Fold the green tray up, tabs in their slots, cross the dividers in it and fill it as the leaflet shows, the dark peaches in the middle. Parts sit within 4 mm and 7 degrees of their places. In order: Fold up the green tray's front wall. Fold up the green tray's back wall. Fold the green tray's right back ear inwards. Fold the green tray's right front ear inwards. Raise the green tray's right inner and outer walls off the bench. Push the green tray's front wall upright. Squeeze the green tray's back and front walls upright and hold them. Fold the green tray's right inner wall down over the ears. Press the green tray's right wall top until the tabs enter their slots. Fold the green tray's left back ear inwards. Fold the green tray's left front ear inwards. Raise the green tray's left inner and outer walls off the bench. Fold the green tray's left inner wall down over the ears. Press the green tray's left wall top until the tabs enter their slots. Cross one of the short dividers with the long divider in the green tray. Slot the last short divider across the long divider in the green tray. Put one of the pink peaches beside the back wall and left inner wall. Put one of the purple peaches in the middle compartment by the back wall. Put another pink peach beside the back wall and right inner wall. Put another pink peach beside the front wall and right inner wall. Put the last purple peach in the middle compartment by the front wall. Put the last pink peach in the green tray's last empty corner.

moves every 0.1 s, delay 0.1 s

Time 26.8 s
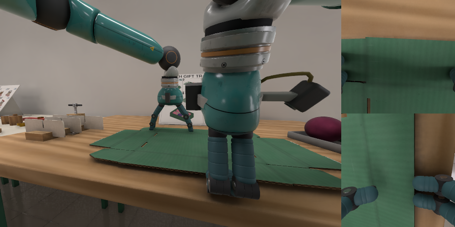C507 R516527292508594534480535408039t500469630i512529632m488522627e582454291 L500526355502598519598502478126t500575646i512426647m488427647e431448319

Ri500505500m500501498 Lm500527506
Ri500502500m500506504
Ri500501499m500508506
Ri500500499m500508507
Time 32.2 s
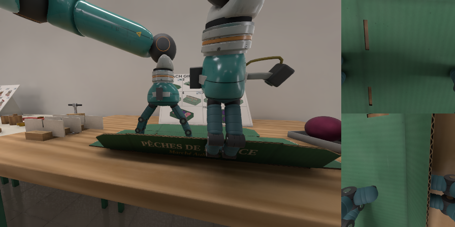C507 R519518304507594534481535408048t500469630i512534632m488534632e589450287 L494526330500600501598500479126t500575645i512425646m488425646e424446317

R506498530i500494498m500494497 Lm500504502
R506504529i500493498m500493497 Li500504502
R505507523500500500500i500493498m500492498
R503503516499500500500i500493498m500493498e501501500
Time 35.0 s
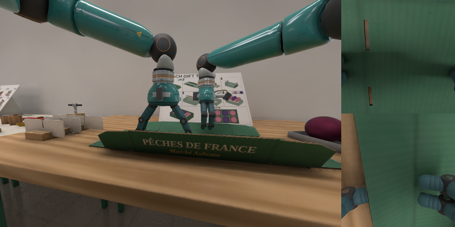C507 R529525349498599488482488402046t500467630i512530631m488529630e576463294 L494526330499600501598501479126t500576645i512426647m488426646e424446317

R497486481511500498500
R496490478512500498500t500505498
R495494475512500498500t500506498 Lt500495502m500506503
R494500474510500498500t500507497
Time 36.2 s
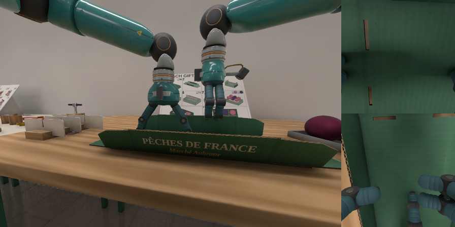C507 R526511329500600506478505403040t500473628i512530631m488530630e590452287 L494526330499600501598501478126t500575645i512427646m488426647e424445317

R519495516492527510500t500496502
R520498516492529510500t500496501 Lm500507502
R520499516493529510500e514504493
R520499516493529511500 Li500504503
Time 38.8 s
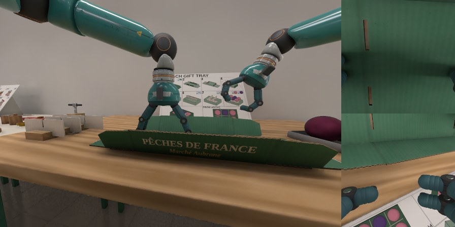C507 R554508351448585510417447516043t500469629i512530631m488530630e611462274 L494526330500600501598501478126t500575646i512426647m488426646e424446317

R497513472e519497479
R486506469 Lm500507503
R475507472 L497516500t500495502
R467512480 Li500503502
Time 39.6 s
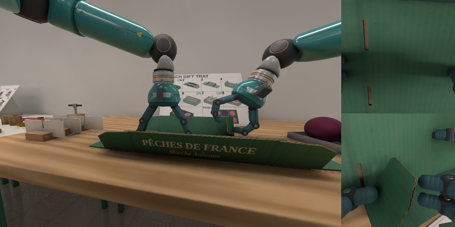C507 R537521336448585511417447517044t500469629i512530631m488530630e615465271 L494527330500600501598501478126t500575646i512426647m488425647e424446317

R493497514
R502479505t500500501
R507461496
R508462484
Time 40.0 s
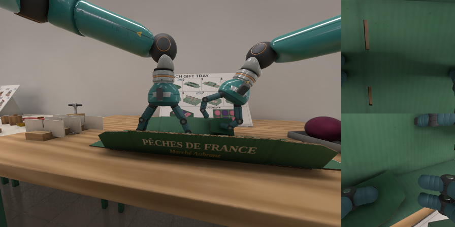C507 R533514341448585511417447517044t500469630i512530631m488530630e610461275 L494526330500600501598501478126t500575646i512426647m488426646e424446317

R508473474
R507487463e521487474
R507498454t500500499e523488469 Lm500508503
R506503451 Lt500495501
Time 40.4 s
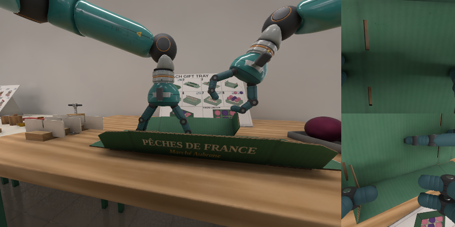C507 R536504330448585511417447517044t500469630i512530631m488530630e617457267 L494527330500600501598501478126t500575646i512426647m488426646e424446317

R506503450
R507502450
R506502450499500500500
R506504452 Li500503501m500508504
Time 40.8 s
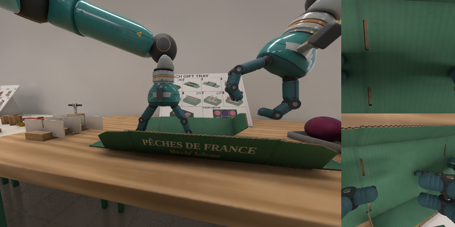C507 R538505308448585512417447517044t500469629i512530631m488530630e626454252 L494527330499600501598501478126t500575645i512426647m488426646e424446317

R506508457
R506522470
R505532487e505505489
R507525509e500505503 Lt500495503
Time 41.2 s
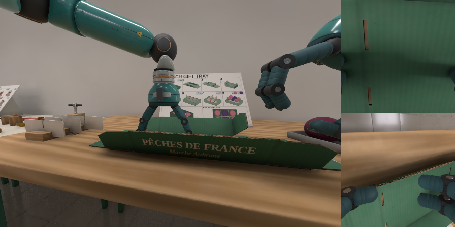C507 R541509289448585512417447517044t500469629i512530631m488530630e632453237 L494527330499600501598501478126t500575645i512426647m488426647e424446317

R508512528 Lm500509503
R500506537
R489507539
R479511534
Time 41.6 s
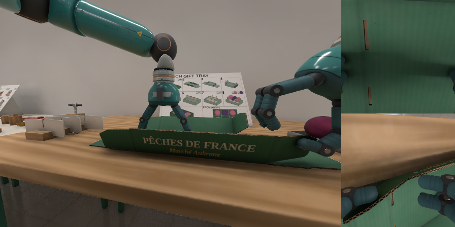C507 R543516297448585511417447517044t500468629i512530631m488530630e631456243 L494526330499600501598501478126t500575646i512426647m488426647e424446317

R471514526 Li500502501
R465510509t500501501e482503532
R463504495
R474500491 Lm500509503
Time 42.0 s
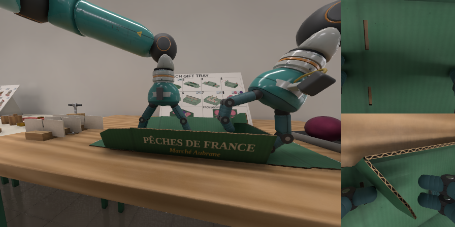C507 R531521307448585510417447518045t500468629i512530631m488530630e623460259 L494526330499600501598501478126t500575646i512426647m488426647e424446317

R488497493t500501500 Lm500509502
R501479498t500501500
R509462502
R518465505499501498500
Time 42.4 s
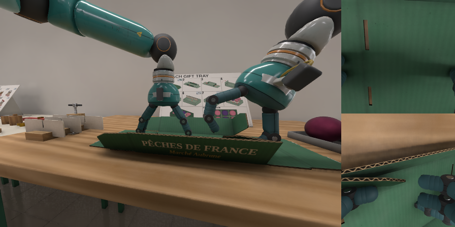C507 R524517304448585511417447517043t500469630i512530631m488530630e621458262 L494526330500600501598501478126t500575646i512426647m488426646e424446317

R526478508498503495500 Lt500495501
R536495510498506492500t500499500e506490485
R543508511498507489500e507493485
R546514511497507488500e506498488 Lt500495502m500509504
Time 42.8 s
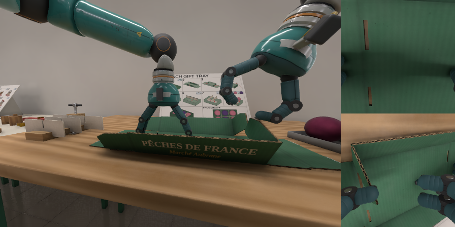C507 R536506306455588512415453523043t500469630i512530631m488530630e624452255 L494526330500600501598501478126t500575645i512426647m488426646e424446317

R547515511497508488500e506501489
R547515512497508488500e505501491
R546515511497507488500e503501494
R544516511497507488500e502501496
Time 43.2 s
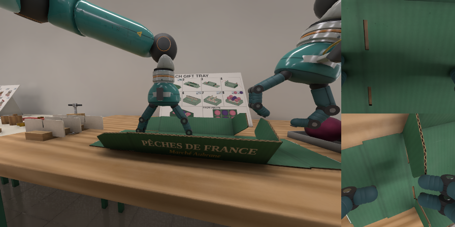C507 R557513311473595513411470534044t500469630i512530631m488530630e627452250 L494526330499600501598501478126t500575645i512426647m488426646e424446317

R540520510497507488500e501501499
R527529508499505492500 Lt500495503
R514537505
R505529503500501499500
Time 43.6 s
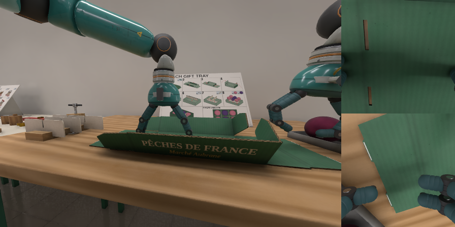C507 R574522314489599511411485544044t500469630i512530631m488530630e627453249 L494526330499600501598501478126t500575645i512426647m488426647e424446317

R500515502 Li500502500
Lt500495502
hold
hold
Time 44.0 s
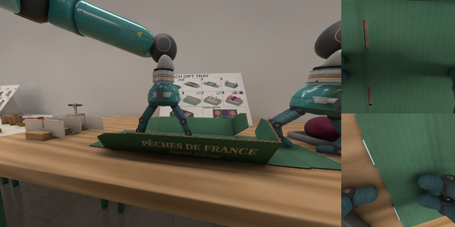C507 R575529315490599511411486544044t500469629i512530631m488530630e628456251 L494526330500600501598501478126t500575646i512426646m488426647e424446317

R495503502t500500501
R491503503
R490503503500499501500 Lt500495501i500502501
R492502503
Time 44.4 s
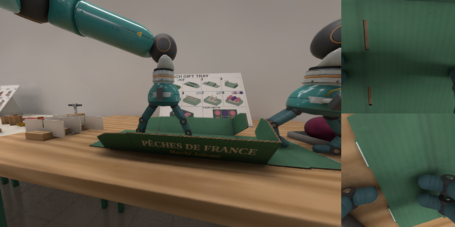C507 R573529315490599511411486544044t500469629i512530631m488530630e627456252 L494526330500600501598501478126t500575646i512426646m488426647e424446317

R495499502501499505500
R498496501501500511500t500502501 Lt500495502i500502502
R500494502494501517500
R500492503487500522500
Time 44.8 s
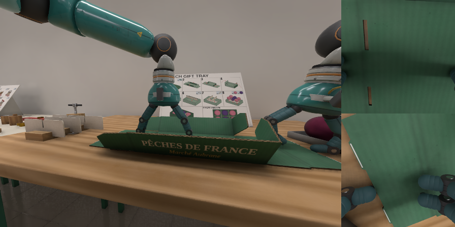C507 R572528315477597508414475545046t500467631i512530631m488530630e628457250 L494526330499600501598501478126t500575645i512426647m488426646e424446317

R500491505482497522500t500504499
R498492505480493519500
R496493502486483512500t500505498
R494495499494473506500e485505526 Lm500510504
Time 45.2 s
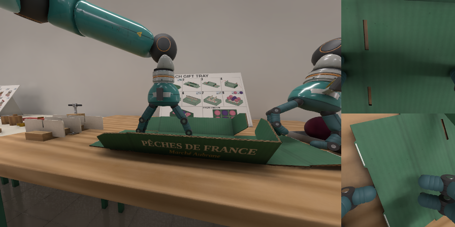C507 R572524315454587480416465541046t500467631i512530631m488530630e625463257 L494526330499600501598501478126t500575645i512426647m488426646e424446317

R495496497499469504500t500505498e484501525
R495496497500470502500
R493496496504477499500t500505499
R491495495508484497500 Lt500495503
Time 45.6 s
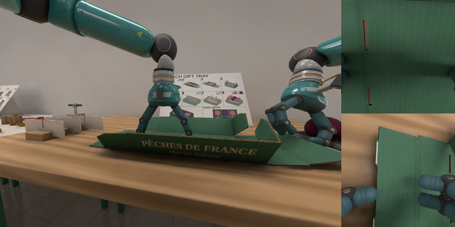C507 R571523312465586464407464504044t500468629i512530631m488530630e620463264 L494526330499600501598501478126t500575645i512426647m488426647e424446317

R489492497513491496500t500505499 Lt500494503i500503500m500510503
R487490499515496496500
R485489501516500497500
R484490503516503498500
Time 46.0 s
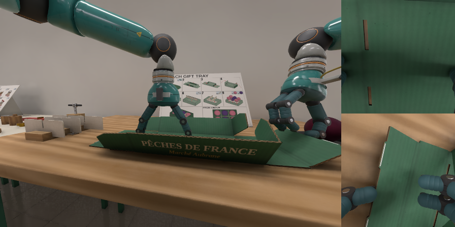C507 R568519312473594478405470491045t500468629i512530631m488530630e622459261 L494526330500600501598501478126t500575646i512426646m488426646e424446317

R484491504514505499500t500506499
R484493505511507500500
R489497504505505500500
Li500502502
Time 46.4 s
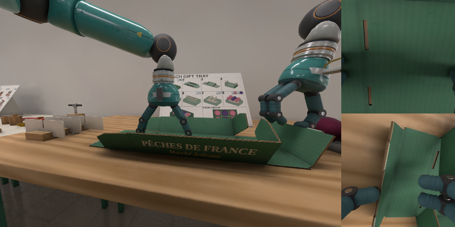C507 R563515313474597498404474494041t500471628i512530631m488530630e625456255 L494526330500600501598501478126t500575646i512426646m488426646e424446317

Rt500502501
Rt500501501
R499502501500501501500t500500501 Lt500495502i500503501
R501506501500507502500 Lm500511504
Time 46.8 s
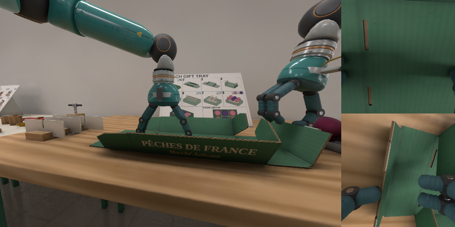C507 R563515314474597498404474495041t500472629i512530631m488530630e625456256 L494526330500600501598501478126t500575646i512426647m488426646e424446317

R504510500500514504500t500499501
R506512500500517505500t500499501e507500486
R505511500501516505500t500499501
R500510501502509508500t500499500
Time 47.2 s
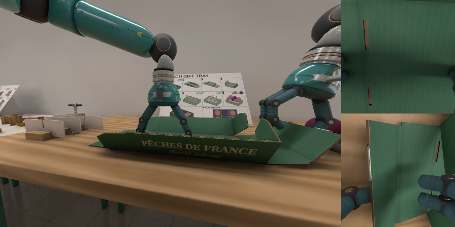C507 R564519313469595505406468514042t500470630i512530631m488530630e627456251 L494526330499600501598501478126t500575646i512426647m488426646e424446317

R495507502502503511500
R491491503502500512500t500499499
R486474504502500511500
R478467506501500507500t500500499 Lt500495501
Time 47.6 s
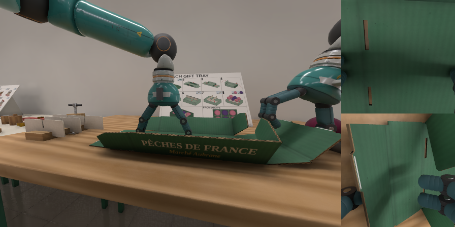C507 R561518314454588510413453518044t500468630i512530631m488530630e630458246 L494526330499600501598501478126t500575646i512426647m488426646e424446317

R471469508
R466476509e488491522
R464482509t500502499e485491525 Lt500495502
R464490509e484495526
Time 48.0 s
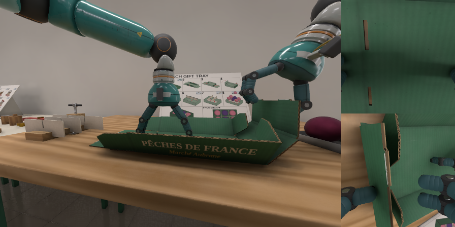C507 R548505316451587510415450517045t500467630i512530631m488530630e627455251 L494527330499600501598501478126t500576645i512426646m488426646e424446317

R465496509e484498525
R471501508t500502500e485498521
R478504507t500502500 Lt500494503
R487503505
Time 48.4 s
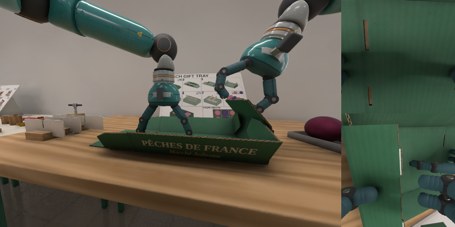C507 R535503319451587510415450518044t500469629i512530631m488530630e620453262 L494526330499600501598501478126t500576645i512426647m488426647e424446317

R495498502
R501479501500500499500
R502462500500498497500
R500471493500490495500
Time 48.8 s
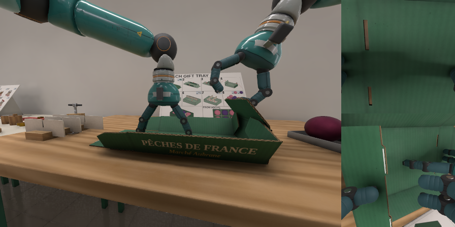C507 R533494319453588510414452516043t500470629i512530631m488530630e617449264 L494526330499600501598501478126t500576645i512426647m488426647e424446317

R496494485501481493500t500500501 Lt500494503
R494511480502474492500e492499509
R492520476502470492500t500499500e492501510
R492524474502468492500t500499500
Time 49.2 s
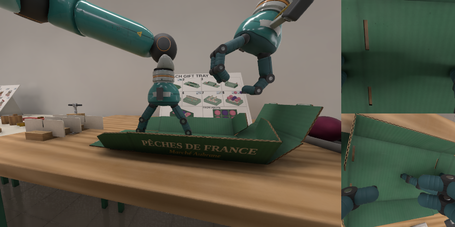C507 R531495311461592499409461488043t500470630i512530631m488530630e615448267 L494526330499600501598501478126t500575646i512426647m488426647e424446317

R492525474502468492500 Lt500494502
R491524475503469492500
R491524475503470492500e486505515
R493526480503474492500e485502514 Li500503502m500511504
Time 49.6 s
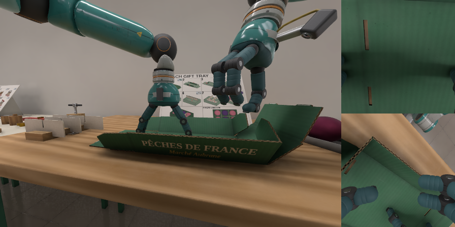C507 R527507297478597487424475440044t500469629i512530631m488530630e609452274 L494527330499600501598501478126t500575645i512426647m488426647e424446317

R495528486503481492500e487505513
R498530493504490493500e490510511
R500530501504497495500e493510508
R503521514499500501500e500512503 Li500503501
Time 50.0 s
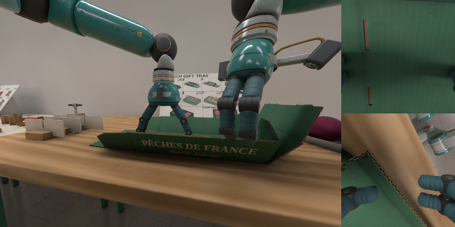C507 R526518293490599489435485426044t500469629i512530631m488530630e604454279 L494526330499600501598501478126t500575645i512426647m488426647e424446317

R505512525492501507500e505517500
R505510527489501510500e506518499
R504513521489500510500
R502513513494500506500
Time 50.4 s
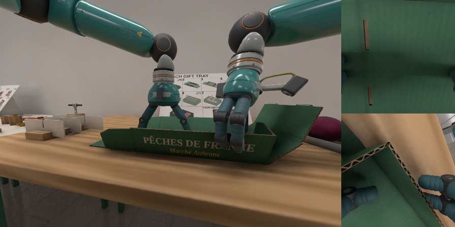C507 R527524302481596478437471429045t500469629i512530631m488531631e605461279 L494526330499600501598501478126t500576645i512426647m488426647e424446317

R501512506
R500507503m500497499 Li500503501
Rm500496499
Li500503500
